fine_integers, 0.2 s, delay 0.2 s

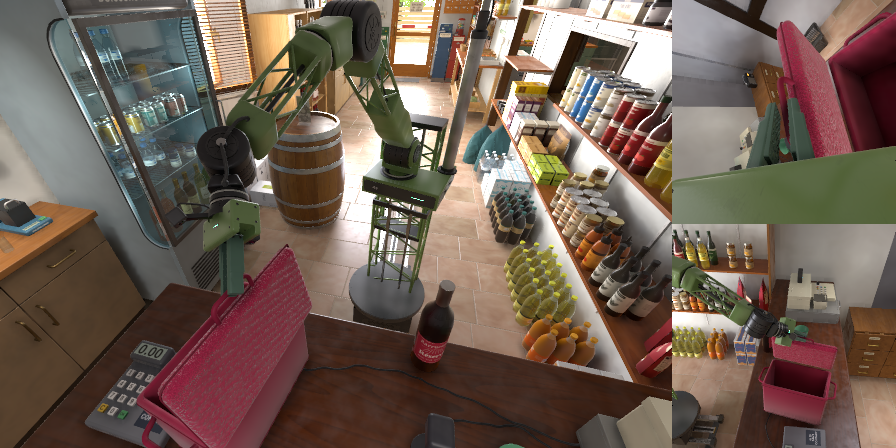R 1138 109 429, 65 53 -54, 6 -75 -66, 13. Base. Camera 1315 396 796, -69 -40 -61, -50 87 -1
113848,10888,42917,-22722,2498,-8702,1265,0,0,0

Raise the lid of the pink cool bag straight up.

113603,14404,43084,-22869,2414,-8764,2165,1,1,0
